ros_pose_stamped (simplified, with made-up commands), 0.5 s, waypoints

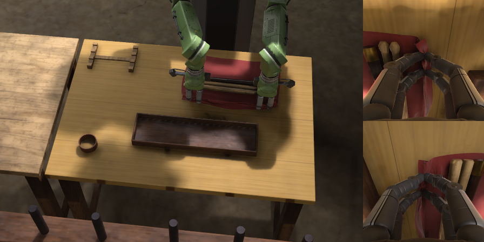R 477 -60 18, 0 0 -100, -100 0 0, 0, tips 18 -5 148, 18 7 148, -18 4 148, -18 -12 148. L 477 190 17, 0 0 -100, 100 0 0, 0, tips 18 8 148, 18 -8 148, -18 -5 148, -18 11 148. Base. Camera 1654 54 1589, -56 -8 -83, -13 99 -1
right_pose: {position: {x: 0.4767, y: -0.0597, z: 0.0175}, orientation: {x: -0.706, y: 0.708, z: 0.000, w: 0.001}}
right_gripper: {position: 0.0000}
right_thumb: {thumb_x: 0.0184, thumb_y: -0.0046, thumb_z: 0.1479}
right_index: {index_x: 0.0184, index_y: 0.0070, index_z: 0.1481}
right_middle: {middle_x: -0.0184, middle_y: 0.0043, middle_z: 0.1477}
right_ring: {ring_x: -0.0184, ring_y: -0.0117, ring_z: 0.1476}
left_pose: {position: {x: 0.4768, y: 0.1903, z: 0.0169}, orientation: {x: 0.708, y: 0.706, z: 0.000, w: 0.003}}
left_gripper: {position: 0.0000}
left_thumb: {thumb_x: 0.0183, thumb_y: 0.0078, thumb_z: 0.1481}
left_index: {index_x: 0.0184, index_y: -0.0077, index_z: 0.1480}
left_middle: {middle_x: -0.0184, middle_y: -0.0045, middle_z: 0.1478}
left_ring: {ring_x: -0.0184, ring_y: 0.0114, ring_z: 0.1475}
base: {forward: 0.0000, left: 0.0000, turn_left: 0.000}

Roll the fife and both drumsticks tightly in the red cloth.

right_pose: {position: {x: 0.4531, y: -0.0601, z: 0.0476}, orientation: {x: -0.705, y: 0.707, z: -0.039, w: 0.041}}
right_thumb: {thumb_x: 0.0184, thumb_y: 0.0155, thumb_z: 0.1364}
right_index: {index_x: 0.0184, index_y: -0.0203, index_z: 0.1316}
right_middle: {middle_x: -0.0184, middle_y: -0.0217, middle_z: 0.1316}
right_ring: {ring_x: -0.0184, ring_y: 0.0177, ring_z: 0.1324}
left_pose: {position: {x: 0.4513, y: 0.1905, z: 0.0457}, orientation: {x: 0.707, y: 0.705, z: 0.041, w: 0.041}}
left_thumb: {thumb_x: 0.0183, thumb_y: -0.0138, thumb_z: 0.1368}
left_index: {index_x: 0.0184, index_y: 0.0190, index_z: 0.1317}
left_middle: {middle_x: -0.0184, middle_y: 0.0212, middle_z: 0.1314}
left_ring: {ring_x: -0.0184, ring_y: -0.0173, ring_z: 0.1323}
base: {forward: 0.0001, left: 0.0002, turn_left: 0.000}
